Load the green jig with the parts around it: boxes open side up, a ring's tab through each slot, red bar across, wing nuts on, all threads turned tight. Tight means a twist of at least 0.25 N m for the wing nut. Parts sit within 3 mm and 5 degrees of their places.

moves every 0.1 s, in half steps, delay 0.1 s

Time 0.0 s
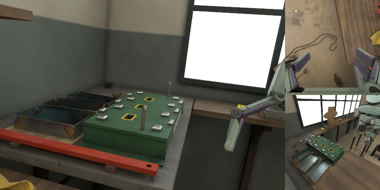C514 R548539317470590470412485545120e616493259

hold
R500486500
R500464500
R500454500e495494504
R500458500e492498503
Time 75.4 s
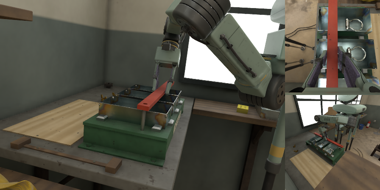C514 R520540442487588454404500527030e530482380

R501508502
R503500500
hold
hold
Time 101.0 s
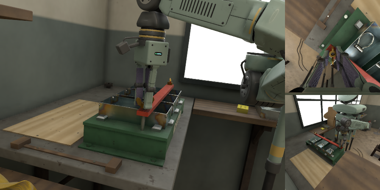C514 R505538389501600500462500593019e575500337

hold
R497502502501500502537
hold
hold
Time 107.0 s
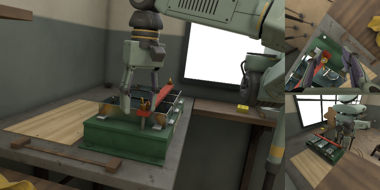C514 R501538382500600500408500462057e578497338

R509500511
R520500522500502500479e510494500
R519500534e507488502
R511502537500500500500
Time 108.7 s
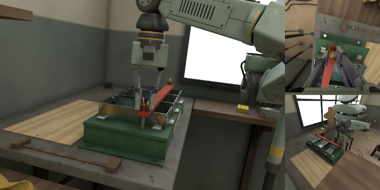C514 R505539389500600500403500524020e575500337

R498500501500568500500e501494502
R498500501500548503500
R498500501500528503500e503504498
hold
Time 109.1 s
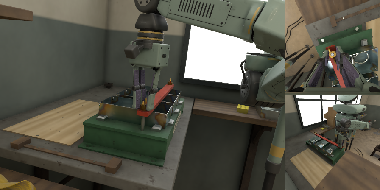C514 R505539389501600500419501559020e575499338

hold
R501500502501508504516
hold
hold
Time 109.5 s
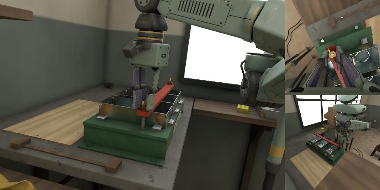C514 R505539389501600500421501561020e575499338

hold
hold
hold
hold
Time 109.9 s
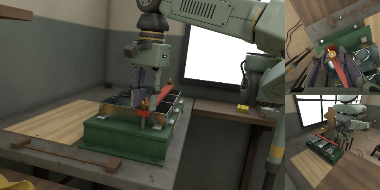C514 R505539389500600500423500564036e576500337

hold
R500468503
R504440515500498500500
R515448559500488500500e484452522
R529474602500478497500e462462527
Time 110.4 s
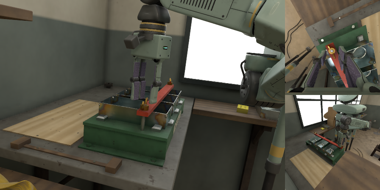C514 R506531392499600500422499562036e574494340

R536488627500472497500e445472530
R538496633500472500500e427488534
R538498633501472502500e411498542
R538500633503472500500e415484554
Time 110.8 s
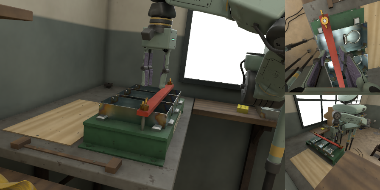C514 R513528416500600499412500548036e564490346

R538500633502472499500e414474569
R537498636502470499500e406482581
R536498634502470499500e396498594
R537498636503472500500e395506610
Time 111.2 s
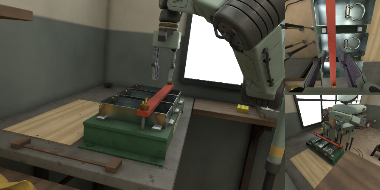C514 R521528445500600499404500528036e544486360

R538500633503472500500e411502617
R536500631502472499500e425502625
R535506630502472499500e432510631
R533516617503476500500e442528624
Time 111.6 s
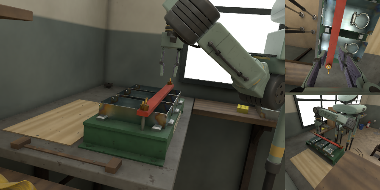C514 R530528478500600499400500504036e521486394

R522536574503484500500e461534576
R509552531
R501542507
R498526501
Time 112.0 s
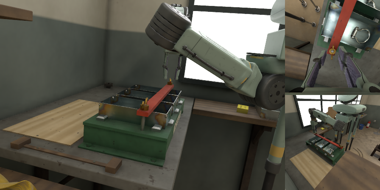C514 R534535491500600499400500494036e515491405

R500516500
R500510500
hold
hold
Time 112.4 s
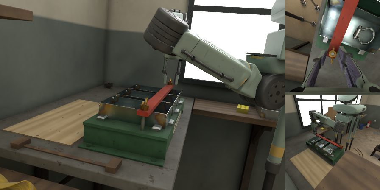C514 R534539491500600500400500494036e514493405

hold
R500500500500500500473
hold
hold
hold
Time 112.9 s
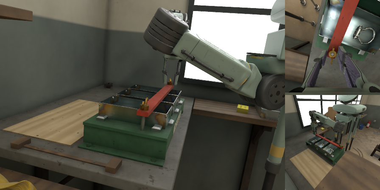C514 R534539491500600500400500494030e514493404

hold
hold
hold
hold
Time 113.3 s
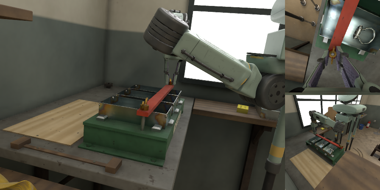C514 R534539491500600500400500495020e514493404

R497500500500518500500
R497500500500550500500e489522506
R498500501500576500500
R498500501501584502500
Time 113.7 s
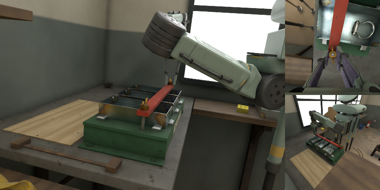C514 R534539491500600500402501518020e513496405

R498500501501576502500e491526507
R500500503500556500500e503492498
R500500503500536500500e506484495
hold
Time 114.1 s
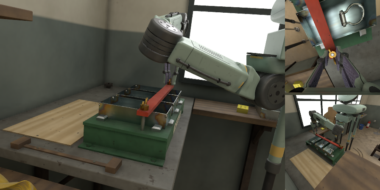C514 R534539491501600500420501561020e512500406

hold
hold
R500500503501506502516
hold
hold
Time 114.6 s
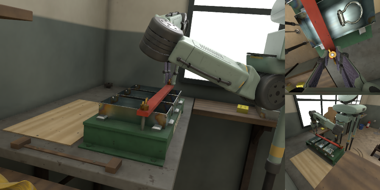C514 R534539491501600499422501563020e512499406

hold
hold
hold
hold
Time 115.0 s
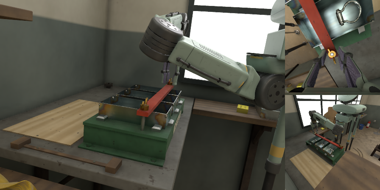C514 R534539491500600500424500565036e512499406

hold
R502472499
R500442500501500502500
R492426509505500506500e513462507
R483418521510500510540e516458508
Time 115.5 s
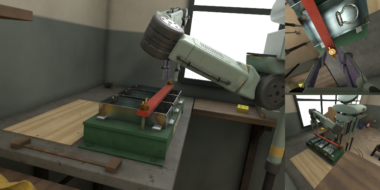C514 R534530492499600501424499565036e514494407

R472416532518500516540e515464506
R465422540523500520540e514470505
R469440535519500518538e510478503
R477458523513500513500e507486502
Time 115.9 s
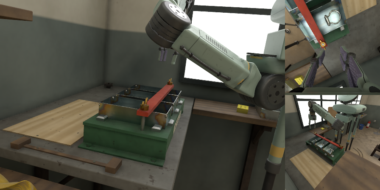C514 R527513499487598515425481563054e517487409

R489478511508500507500e503494500
Re500498497
hold
hold
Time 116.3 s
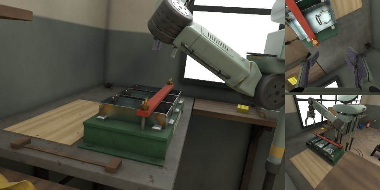C514 R525509501483597519426474563080e517486409

hold
hold
hold
hold
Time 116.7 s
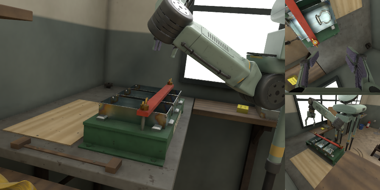C514 R525509501483597519426474562080e517486409

hold
hold
hold
hold
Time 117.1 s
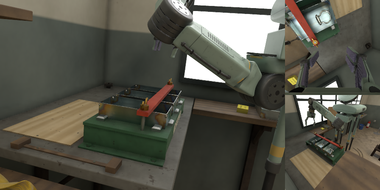C514 R525509501483597519426474562080e517486409

done
